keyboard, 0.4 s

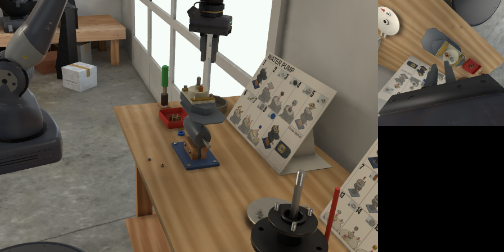R 71 357 1200, 0 100 -1, -94 0 34, 19. Base. Camera 700, 2 43 90, 100 -4 0

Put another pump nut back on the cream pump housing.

> a63 f4 s14 i1 q31
